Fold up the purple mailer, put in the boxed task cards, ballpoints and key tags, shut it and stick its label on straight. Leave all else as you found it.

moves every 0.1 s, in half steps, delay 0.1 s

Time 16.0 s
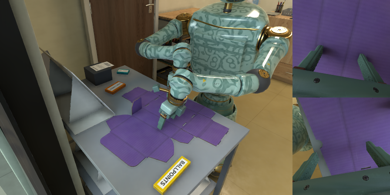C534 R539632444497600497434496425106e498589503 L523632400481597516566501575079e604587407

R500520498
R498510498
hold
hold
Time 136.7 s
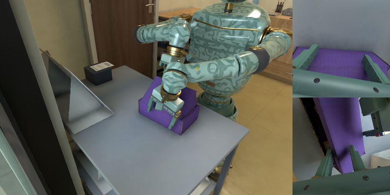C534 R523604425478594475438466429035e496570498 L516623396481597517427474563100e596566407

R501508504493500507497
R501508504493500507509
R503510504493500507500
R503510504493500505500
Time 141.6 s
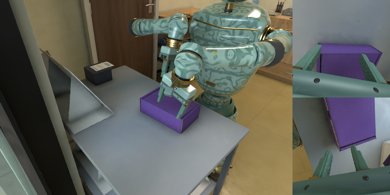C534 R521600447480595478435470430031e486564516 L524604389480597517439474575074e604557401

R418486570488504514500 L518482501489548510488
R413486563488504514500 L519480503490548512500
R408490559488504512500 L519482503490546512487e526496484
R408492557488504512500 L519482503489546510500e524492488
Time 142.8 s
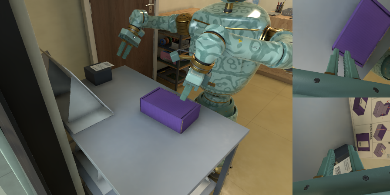C534 R468596490455578458443438446030e490570583 L536593390476596517541494591013e618558393

R463506597486504514500 L519484503491544509500
R472512602484504517500e608438594 L512490502495526507500
R479520597481504519500e605462576 L504496501
R484534563477502524500e575506553
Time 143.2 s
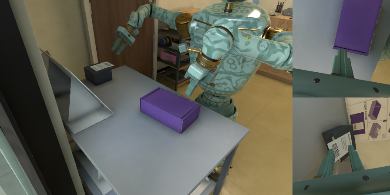C534 R458599513443566451451425456030e516555610 L540590391475595518567503574000e622559392

R486546529476500528500e539546528
R493542507481500521500
R500520500491498509500
hold
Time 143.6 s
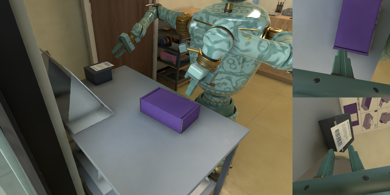C534 R455607519434548442464412469030e522563614 L540590391475595518566503575000e622559392

R502498500500500500500
R500500500
hold
R497512496495500505497
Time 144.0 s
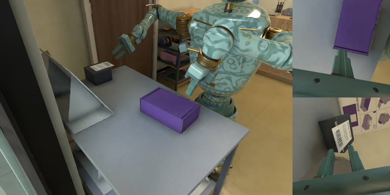C534 R455607519434547441465412469030e522563614 L540590391475595518566503575000e622559392

R492534489488502514500
R486540478486500516500
R479528471490500512500
R475514472495500507500
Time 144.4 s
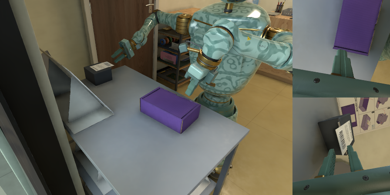C534 R454613516431538438472407475027e520572613 L540590391475595518566503575000e622559392

R476506477
R484502486500500500490
hold
R500498500
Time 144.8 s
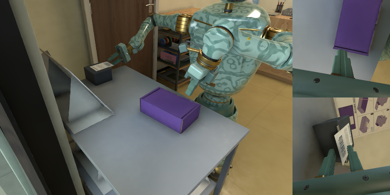C534 R448616511430534438474406478022e514574609 L540590391475595518566503575000e622559392

hold
R502498500500500500492
hold
R500496502
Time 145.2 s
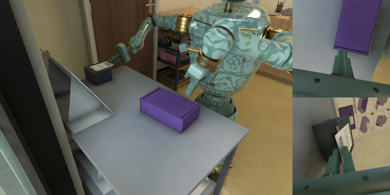C534 R448615511430534438474406478009e514574609 L540590391475595518566503575000e622559392

hold
R500498500500500500491
hold
hold
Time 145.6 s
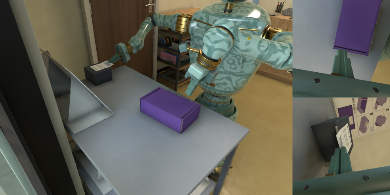C534 R448614511429533438475406478000e514574609 L540590391475595518566503575000e622559392

R502506502
R502494502503500495500
R500474500507500493500
R500454498507500493500
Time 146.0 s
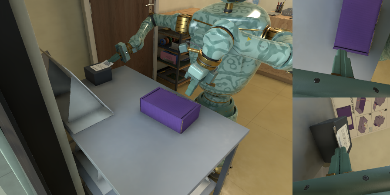C534 R448614511430534438474406478000e514574609 L540590391475595518566503575000e622559392

R500448500507500493500
R500440500511500490500
R502430498516500483500e491472491
R505424493517500477500e481480485
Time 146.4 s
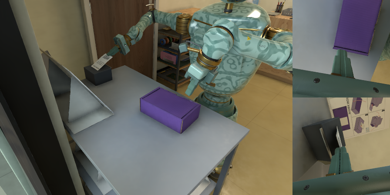C534 R448601511432545441467411470000e513565609 L540590391475595518566503575000e622559392

R517434465515498479500
R529452429512496486500
R534472407507498491500
R537490401501498496500
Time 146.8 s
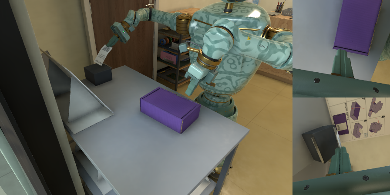C534 R451589503440558446457419460000e505564602 L540590391475595518566503575000e622559392

R543498402500498498500
R550498405502498500500
R556498410502496500500
R563500413e458502403
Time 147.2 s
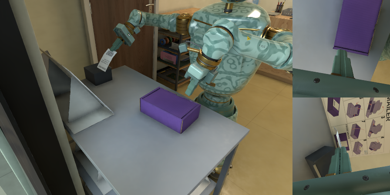C534 R460587481442561446456421458000e489567582 L540590391475595518566503575000e622559392

R568500416500498498500
R570498420500496498500
R575498427
R582498432502498500500
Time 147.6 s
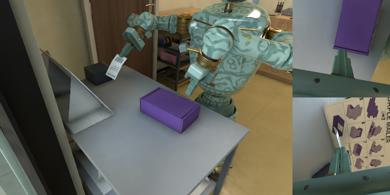C534 R477587460444562445456421457000e481567554 L540590391475595518566503575000e622559392

R590500439502496500500
R592500443500496498500
R592500445500496498500
R590498443502496498500
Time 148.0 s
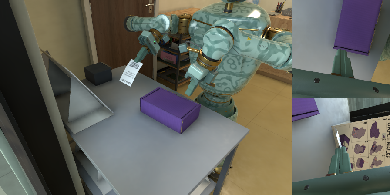C534 R496587446446562444457422455000e482564530 L540590391475595518566503575000e622559392

R587498437
R585500434502498498500
R581506434498496500500
R577512437495496505500
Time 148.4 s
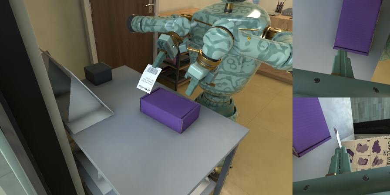C534 R513588434447564444456423453000e488559512 L540590391475595518566503575000e622559392

R554530457482498517500
R530548483470498527500
R514536500475498520500
R505512503489498508500
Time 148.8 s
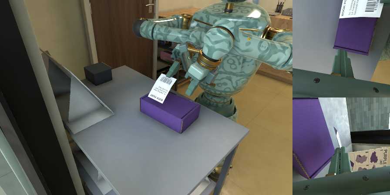C534 R525594424441549436467413463000e496563498 L540590391475595518566503575000e622559392

R503502504
hold
L498500502
R505510503496500503500 L488510512
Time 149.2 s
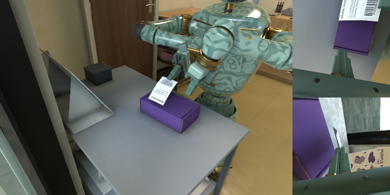C534 R526596425440544433471410467000e496565498 L540590391475595518566503575000e622559392

R509524505493500505500 L474524526
R511532506493500505500 L463532536
R512534510495500505500 L463532536
R510532513495500505500 L465530534502500500500
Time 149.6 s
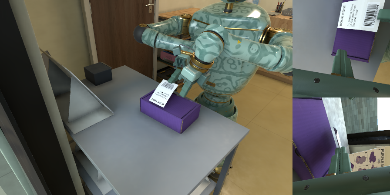C534 R527601425439540431473408471000e497569496 L534595395475595518566503575000e617561393

R510532511495500505500 L463532536
R510534511497500505500e509522492 L463532534
R510534511 L465532534500500500500
R508528509 L477520524
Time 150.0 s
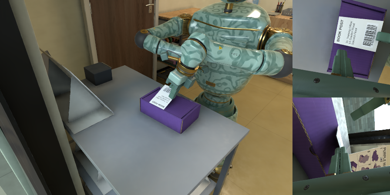C534 R529608428438535430477406474000e499575495 L526602403475595519566502575000e610565397

R505526507 L491506509
R505514505 L486510514
R505504503 L472524529
L467532532
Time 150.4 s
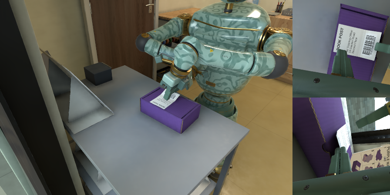C534 R531614429437535430477406474000e500579495 L522606407475595519567502575000e606567399

R500500500498500500500 L472536527
L484534517
L495530507
L500518502
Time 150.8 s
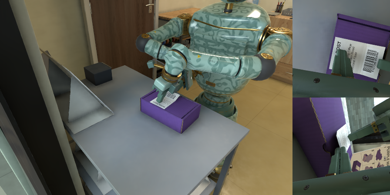C534 R530614429437534430477406475000e500579495 L516615412476595519567502575000e601572403

hold
L500514502
hold
R500498500500500500512
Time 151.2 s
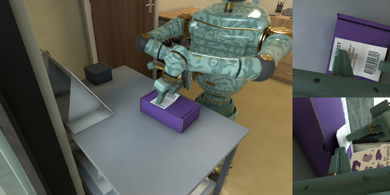C534 R531614429437534430477406475000e500579495 L516615412475595519566503575000e601572403

R502494502
R502492502
R505492505503500495500
R507494507509500491500 L500512502
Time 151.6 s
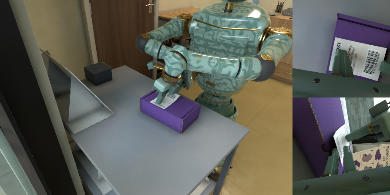C534 R530613429437534430478406475012e500579494 L516615412475595519566502575000e601572403

R510492513514500486500e496482501 L500498500e498490500
R516488522520500483508 L502480502
R494472539523500480500 L520474521
R464458554523502478510 L540484546
